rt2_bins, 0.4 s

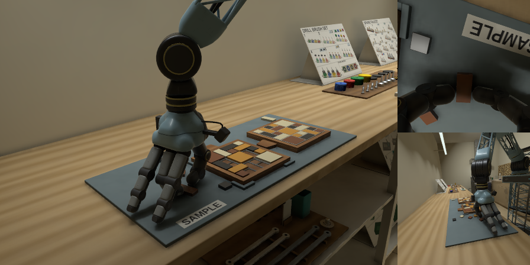R 743 221 16, 0 0 -100, 5 100 0, 23, tips 0 -24 158, 30 122 159, 0 22 161, -30 124 157. Camera 378 738 376, 50 -79 -35, -85 -52 -3

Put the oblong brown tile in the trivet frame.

0 128 128 128 128 128 128 237 128 129 127 128 126 130 128 124 127 128 126 128
